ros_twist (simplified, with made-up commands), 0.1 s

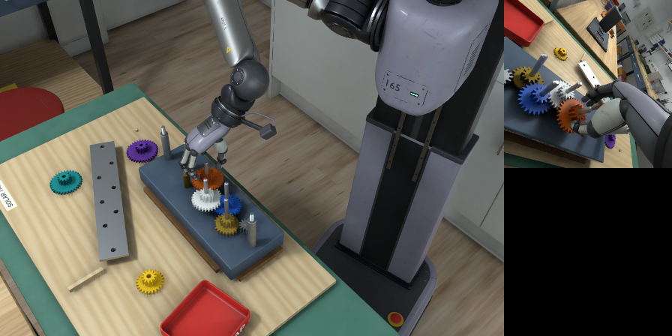R 428 -243 976, 0 0 -100, 88 -47 0, 37, tips 12 15 104, 20 64 106, 5 64 105, -8 34 55. Base. Camera 928 239 1730, -54 -40 -74, -60 80 1

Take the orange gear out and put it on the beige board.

twist: {linear: {x: 0.000, y: 0.000, z: 0.000}, angular: {x: 0.00, y: 0.00, z: 0.00}}
gripper: {position: 0.037}
thumb: {thumb_x: 0.000, thumb_y: 0.000, thumb_z: 0.000}
index: {index_x: 0.000, index_y: 0.000, index_z: 0.000}
middle: {middle_x: 0.000, middle_y: 0.000, middle_z: 0.000}
ring: {ring_x: 0.000, ring_y: 0.000, ring_z: 0.000}
cmd_vel: {linear: {x: 0.000, y: 0.000}, angular: {z: 0.00}}
